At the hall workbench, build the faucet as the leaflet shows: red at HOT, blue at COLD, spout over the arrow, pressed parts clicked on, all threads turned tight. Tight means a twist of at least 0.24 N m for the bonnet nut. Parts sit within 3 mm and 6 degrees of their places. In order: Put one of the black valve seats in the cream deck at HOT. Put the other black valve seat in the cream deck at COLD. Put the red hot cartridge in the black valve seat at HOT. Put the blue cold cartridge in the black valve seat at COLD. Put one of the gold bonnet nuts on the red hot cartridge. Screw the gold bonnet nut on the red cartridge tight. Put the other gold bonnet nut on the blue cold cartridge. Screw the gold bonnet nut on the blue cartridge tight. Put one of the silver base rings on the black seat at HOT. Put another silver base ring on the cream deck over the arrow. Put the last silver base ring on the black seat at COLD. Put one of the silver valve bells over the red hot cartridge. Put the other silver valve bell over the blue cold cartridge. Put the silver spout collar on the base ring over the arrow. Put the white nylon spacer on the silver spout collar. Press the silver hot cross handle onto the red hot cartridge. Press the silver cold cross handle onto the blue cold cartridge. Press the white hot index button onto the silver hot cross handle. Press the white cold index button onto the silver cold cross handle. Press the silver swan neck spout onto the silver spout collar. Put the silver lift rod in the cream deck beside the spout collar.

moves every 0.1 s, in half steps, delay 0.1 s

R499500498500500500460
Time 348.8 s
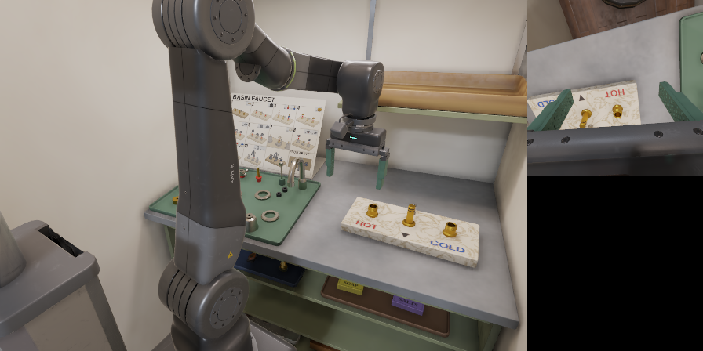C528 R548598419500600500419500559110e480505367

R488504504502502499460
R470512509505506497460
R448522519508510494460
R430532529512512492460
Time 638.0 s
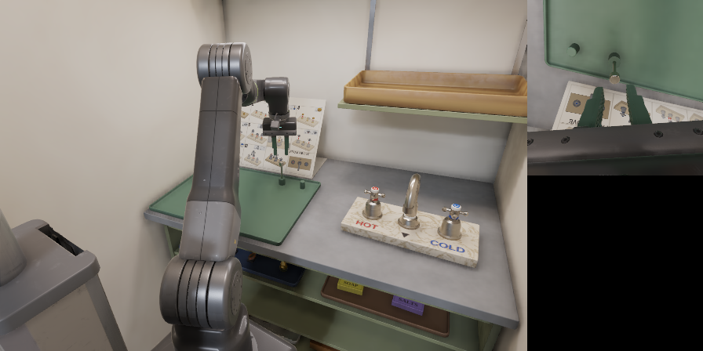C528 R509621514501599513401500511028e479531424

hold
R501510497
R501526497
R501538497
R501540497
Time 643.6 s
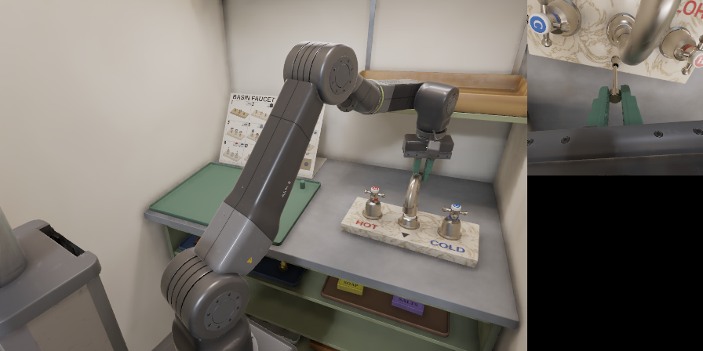C528 R602617450503599513403500524015e522530399

hold
hold
hold
R497506499
R497516499501502497500
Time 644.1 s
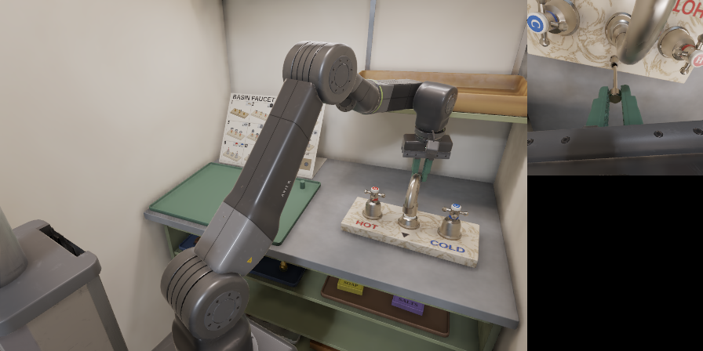C528 R601617450503599513403500524015e522530399

R497526499
R497530499
R499532498
R499526498
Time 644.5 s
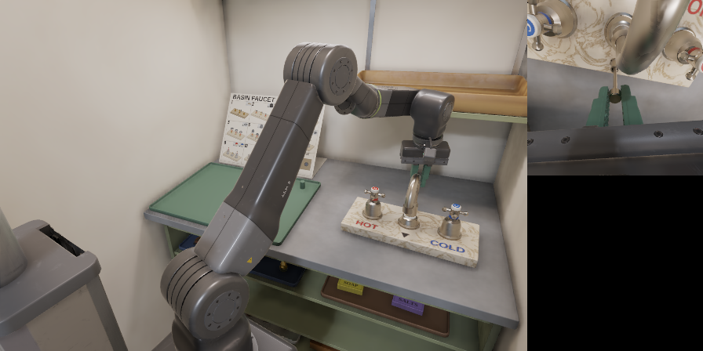C528 R601624450505599513403501525014e523532400

R496514498
hold
hold
hold
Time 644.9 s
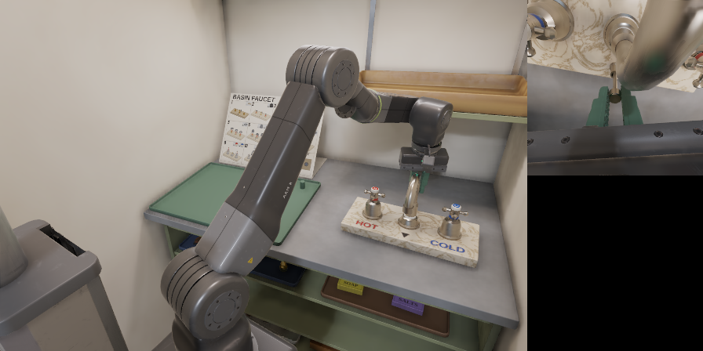C528 R601626450505599513403501525014e524532400

R499498498500500500511
hold
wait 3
R497498499
hold
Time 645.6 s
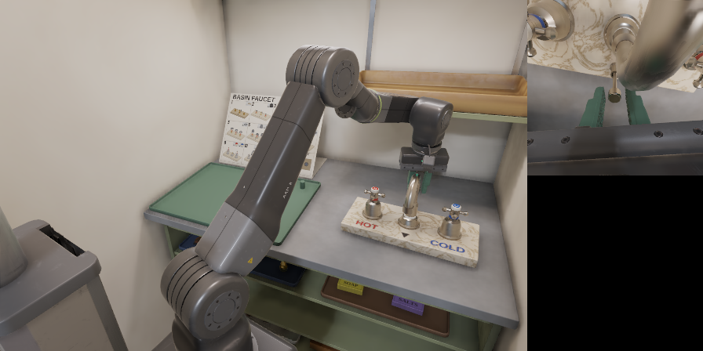C528 R601626450505599513403501525025e524532400

hold
hold
R497480499
R496460498
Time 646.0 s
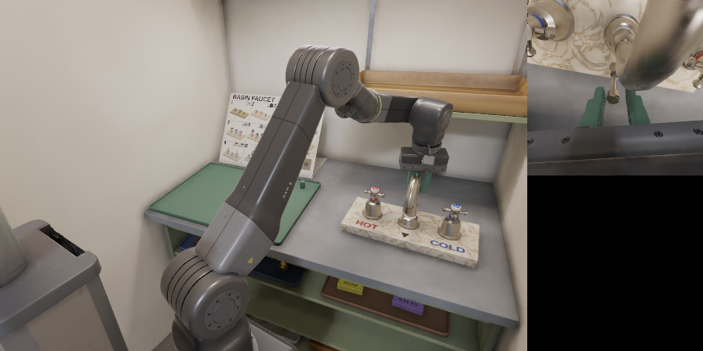C528 R601626450505599513403501525025e523532400

R493436490498504501500
R489420481496510501535
R483410473494514502500
R478410469492516503500
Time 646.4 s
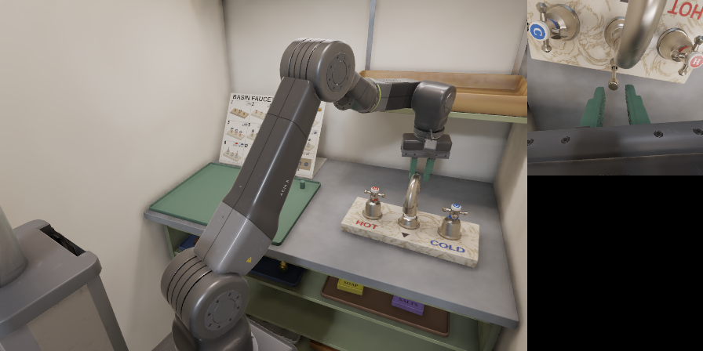C528 R600612447505599511404501530025e519526396

R478412464492518503500
R477414463493518505500
R476416461492518506500
R477420463492518506500
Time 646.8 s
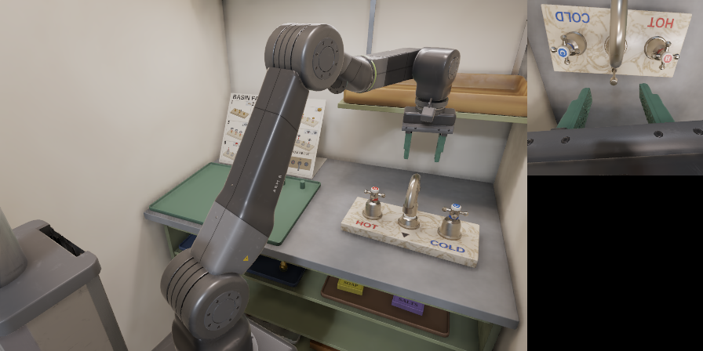C528 R595593439503600505409501542060e513521390

R481438469493516505500
R485456479495512503500
R489480488
R495492496
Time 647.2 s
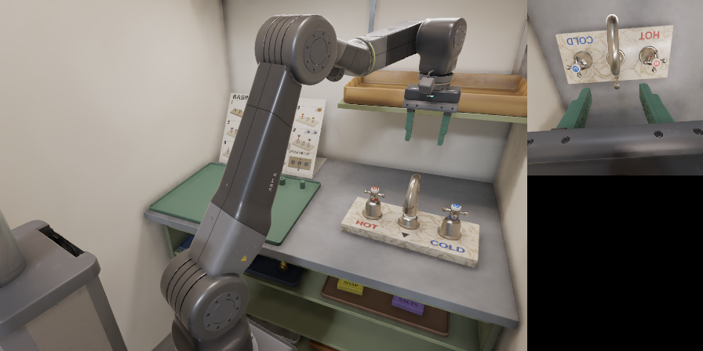C528 R592581434500600500414500551060e511519388

hold
hold
hold
hold
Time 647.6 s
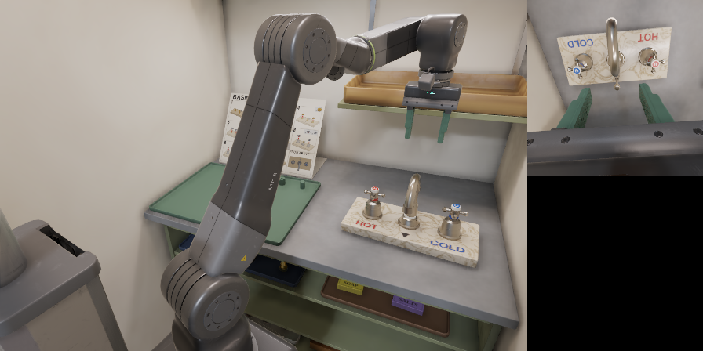C528 R591580434500600500414500551060e511519388

hold
hold
hold
hold
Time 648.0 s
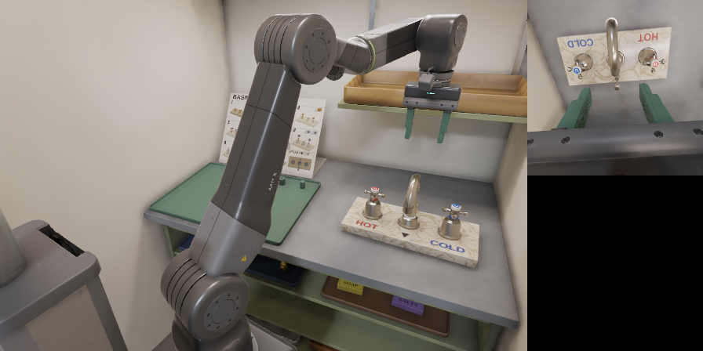C528 R591580434500600500414500551060e511519388

done
